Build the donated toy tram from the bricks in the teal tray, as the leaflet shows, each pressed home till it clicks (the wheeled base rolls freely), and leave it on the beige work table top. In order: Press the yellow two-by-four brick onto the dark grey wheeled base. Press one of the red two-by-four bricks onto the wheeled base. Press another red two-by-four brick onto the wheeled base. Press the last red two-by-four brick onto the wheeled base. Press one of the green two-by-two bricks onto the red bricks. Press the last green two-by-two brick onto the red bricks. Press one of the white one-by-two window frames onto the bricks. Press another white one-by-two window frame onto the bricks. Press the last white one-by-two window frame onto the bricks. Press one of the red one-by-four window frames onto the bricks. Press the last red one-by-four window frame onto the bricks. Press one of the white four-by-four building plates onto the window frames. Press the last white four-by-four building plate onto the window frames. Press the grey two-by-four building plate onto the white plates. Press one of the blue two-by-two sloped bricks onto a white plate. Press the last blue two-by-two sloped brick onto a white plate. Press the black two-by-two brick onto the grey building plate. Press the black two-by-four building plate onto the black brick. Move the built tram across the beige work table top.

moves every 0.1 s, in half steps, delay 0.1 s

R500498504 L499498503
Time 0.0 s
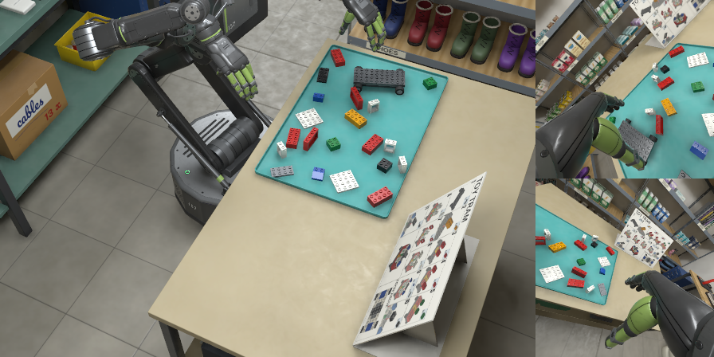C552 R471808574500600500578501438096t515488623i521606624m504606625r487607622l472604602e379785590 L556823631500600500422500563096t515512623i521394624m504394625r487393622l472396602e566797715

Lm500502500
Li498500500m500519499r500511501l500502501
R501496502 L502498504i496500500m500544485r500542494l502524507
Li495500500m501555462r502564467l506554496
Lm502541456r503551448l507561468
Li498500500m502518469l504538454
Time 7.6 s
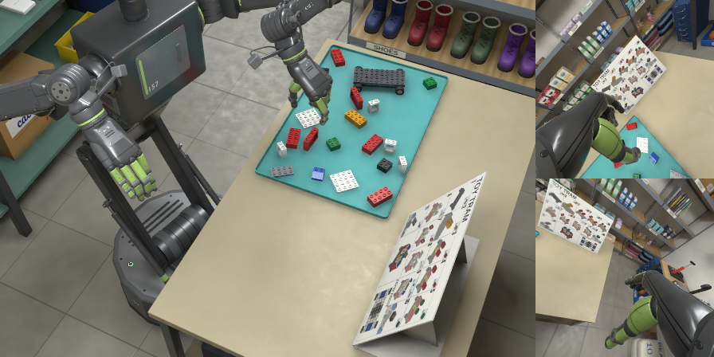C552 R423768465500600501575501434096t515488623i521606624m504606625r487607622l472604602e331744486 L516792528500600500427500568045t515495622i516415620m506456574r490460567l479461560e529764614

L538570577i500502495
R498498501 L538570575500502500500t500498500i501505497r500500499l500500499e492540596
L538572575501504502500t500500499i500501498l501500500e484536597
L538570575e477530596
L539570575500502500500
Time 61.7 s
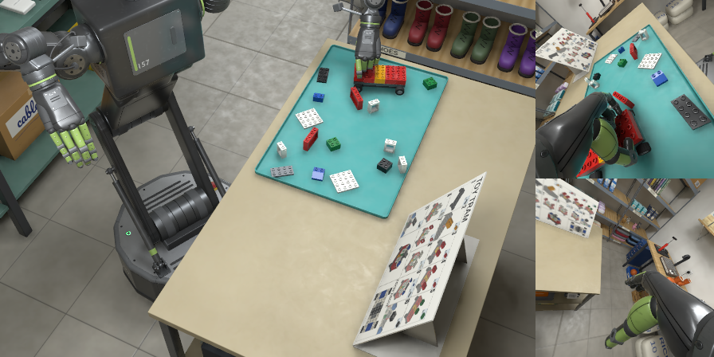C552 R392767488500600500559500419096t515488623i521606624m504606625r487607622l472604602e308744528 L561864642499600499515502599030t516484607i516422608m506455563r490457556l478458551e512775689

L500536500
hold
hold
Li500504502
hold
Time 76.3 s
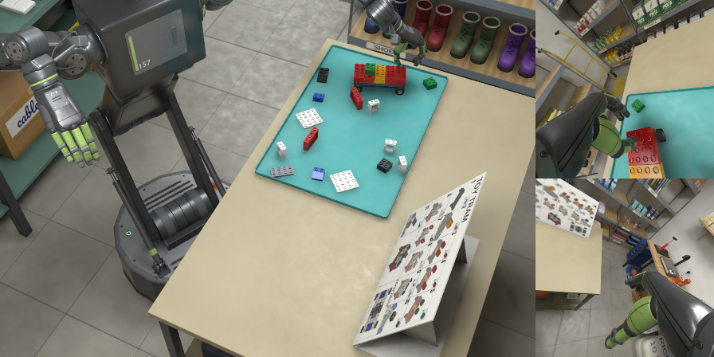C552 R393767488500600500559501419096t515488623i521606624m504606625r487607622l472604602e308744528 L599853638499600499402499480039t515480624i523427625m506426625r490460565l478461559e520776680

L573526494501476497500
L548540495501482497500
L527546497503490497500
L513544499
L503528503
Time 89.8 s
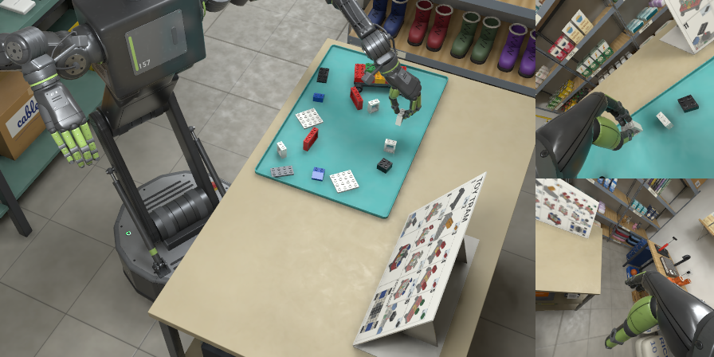C552 R393767488500600501559501419096t515488623i521606624m504606625r487607622l472604602e308744528 L584850587500600501413500550010t515465624i523440625m507440625r490459557l478459552e527788666

L501486592498552501500
L502486588498548501500
L501486586500546500500
L500486584500548500500
L500486584500548500500
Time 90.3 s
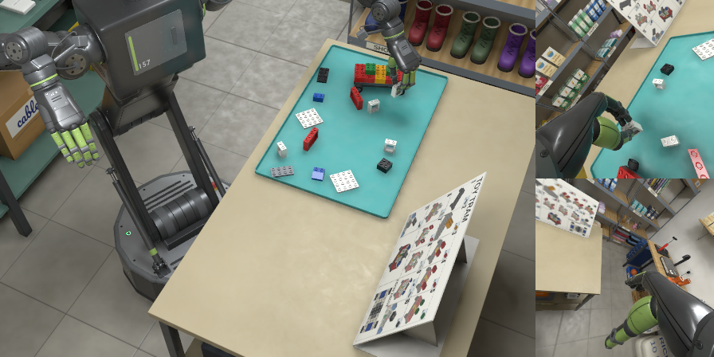C552 R393767488500600500559501419096t515488623i521606624m504606625r487607622l472604602e308744528 L585847611500600501445499584010t515465624i523440625m507440625r490457556l478458551e520775680

L501486591498552501500
L499484598498556501500
L499484598498558501500
L499490593500556500500
L498512570500542500500
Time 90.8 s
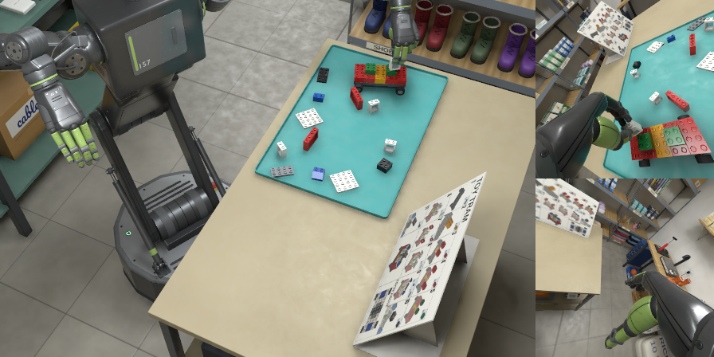C552 R393767488500600500559501419096t515488623i521606624m504606625r487607622l472604602e308744528 L586843636500600500490500599010t515465624i523440625m507440625r490457556l478458551e518775682

L498530542503526501500
L497534519
L497524503503504501500
L497510499
hold
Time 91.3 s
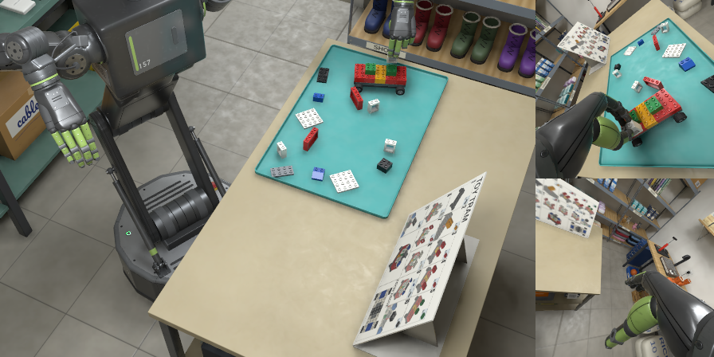C552 R393767488500600500559501419096t515488623i521606624m504606625r487607622l472604602e308744528 L586849647500600500512500599010t515465624i523440625m507440625r490457556l478458551e522780677

hold
hold
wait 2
L497496497
hold
hold
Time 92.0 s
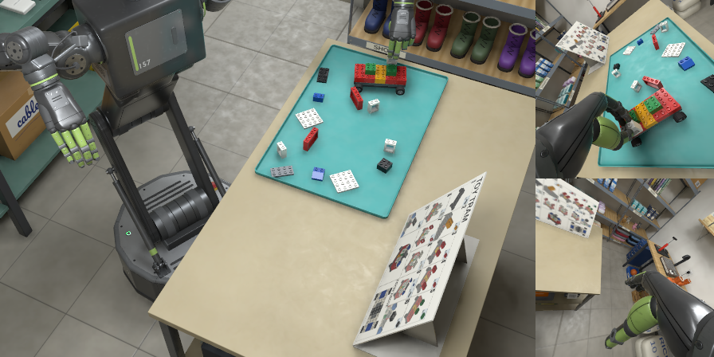C552 R393767488500600500559501419096t515488623i521606624m504606625r487607622l472604602e308744528 L586850647500600500512500599010t515465624i523440625m507440625r490457556l478458551e522780676

L499496498
hold
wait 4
L497502497492502501500
L496508495484504502500
L496508495487504501500
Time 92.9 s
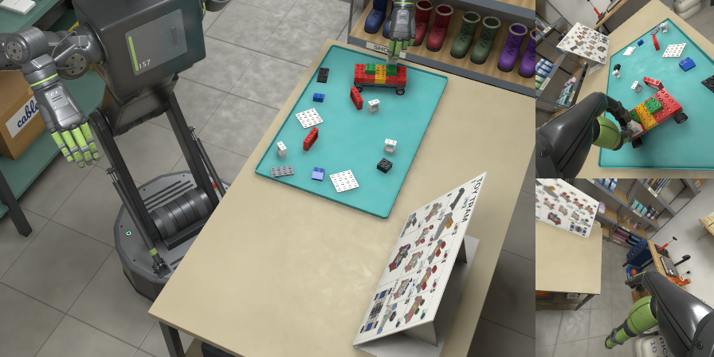C552 R393767488500600500559501419096t515488623i521606624m504606625r487607622l472604602e308744528 L586850647500600498512502599010t515465624i523440625m507440625r490457556l478458551e522781676

L497506497
L497504497
L497506497502500499500
hold
hold
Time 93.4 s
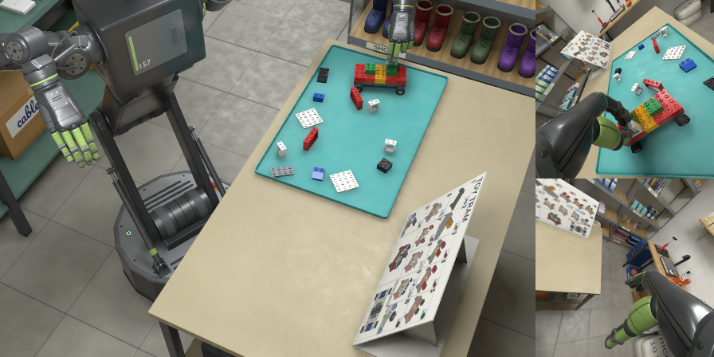C552 R393767488500600500559501419096t515488623i521606624m504606625r487607622l472604602e308744528 L585852646499600493514507599010t515465624i523440625m507440625r490457556l478458551e523783675

hold
L499504498503500501500
L500508496504500500500t503475490i498512495m498513494
L498512496t503474489i498513495
L499512498503500501500m499514494
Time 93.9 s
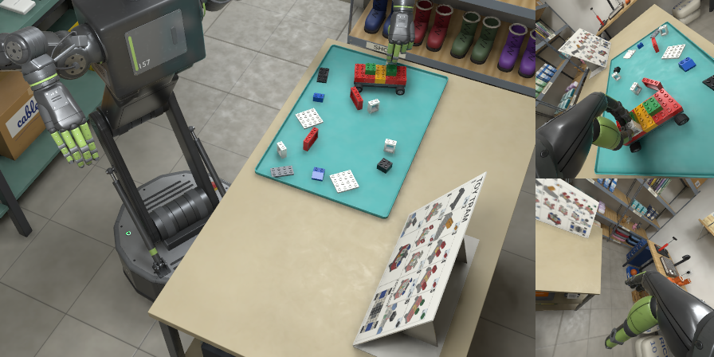C552 R393767488500600500559501419096t515488623i521606624m504606625r487607622l472604602e308744528 L585853645499600495514505599010t515465624i523440625m507440625r490457556l478458551e523783674

L497512499t503473489m500513494
hold
hold
hold
L502506499t501486496i499507498m500507498
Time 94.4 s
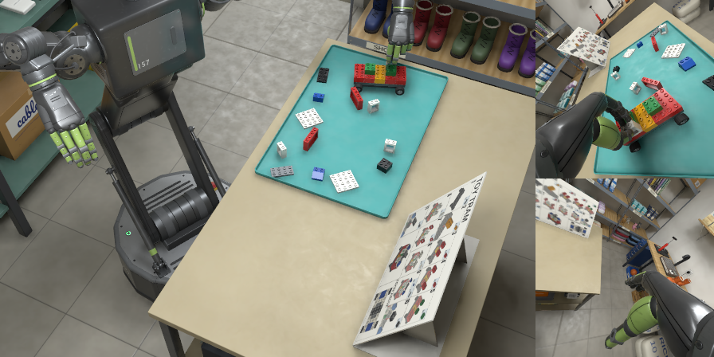C552 R392767488500600500559500419096t515488623i521606624m504606625r487607622l472604602e308744528 L585854645499600495514505599010t515465624i523440625m506440625r490457556l478458551e524783674

L500502500t500500499i500501500m500501500
L499500498t500502500i500498500m500498500
L500498500t500504500i500496500m500496500
L500496500t500505500i500494500m500494500r500501502l500501501
L497492499t500505500i500495500r500503503l501502505
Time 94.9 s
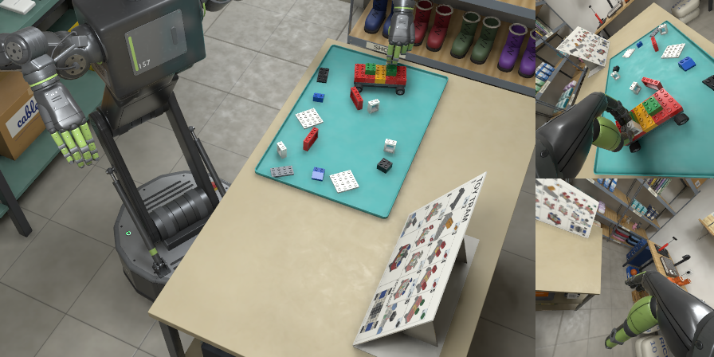C552 R393767488500600500559501419096t515488623i521606624m504606625r487607622l472604602e308744528 L586854645498600496514504599015t515468624i524438625m506438625r490457556l478458551e523783674

L497476499t500503500i500498500m500498500r500501505l500501503
L498462494r500501503l501501506
L493464466500504500500i500501500r500500502
L490476433502506499500r500499504l501501504
L489490405502506499500r500500504
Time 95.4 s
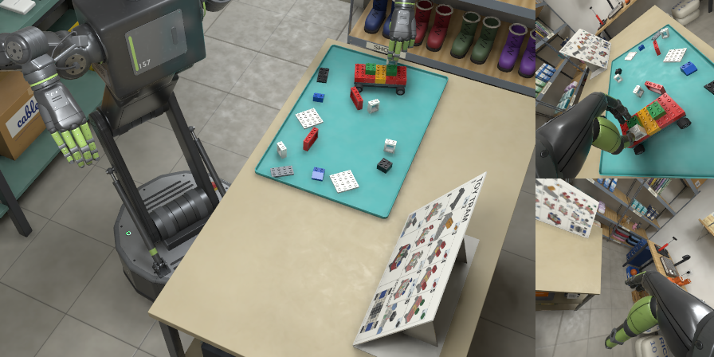C552 R393767488500600500559501419096t515488623i521606624m504606625r487607622l472604602e308744528 L585848642498600496515505599024t515472624i524434625m506434625r490459561l479460557e523781676

L487500391502508499500r500500503
L487504384502510499500
L488504386502508499500r500501501
L486504387502508499500
L486504387499508498500r500501501e521518450
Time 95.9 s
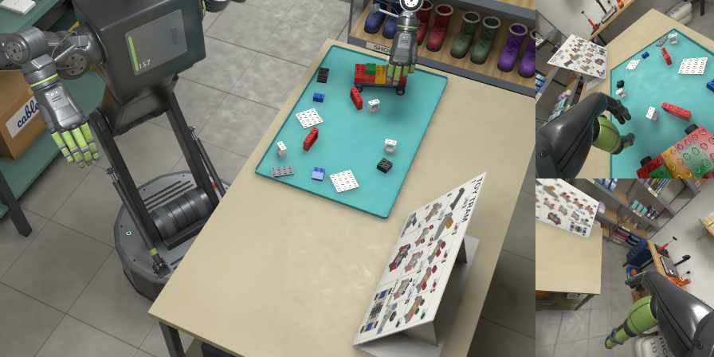C552 R393767488500600500559501419096t515488623i521606624m504606625r487607622l472604602e308744528 L582848614498600498522502597023t515472624i524434625m506434625r490459565l479461559e526785669

L485504385499508498500r500500501e523514441
L487504389501508497500
L487506391502508499500
L487510395502508499500
L490520418501506497500
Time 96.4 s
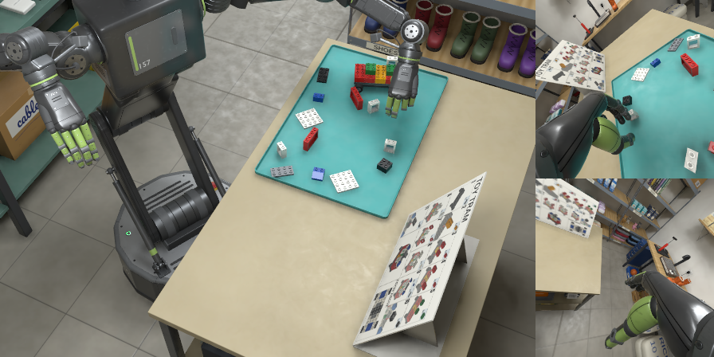C552 R393767488500600500559501419096t515488623i521606624m504606625r487607622l472604602e308744528 L579850584499600499530501595023t515472624i524434625m506434625r490460566l479461559e532790652

L492534443501504497500
L494542470
L495542489
L497526499
hold
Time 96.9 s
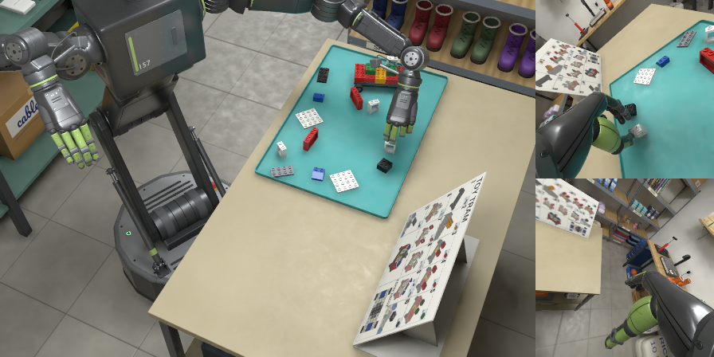C552 R393767488500600501559501419096t515488623i521606624m504606625r487607622l472604602e308744528 L577859570500600501533500594023t515472624i524434625m506434625r490460566l479461559e533796639

L498498501
L498498501500502500500
hold
hold
L498496501
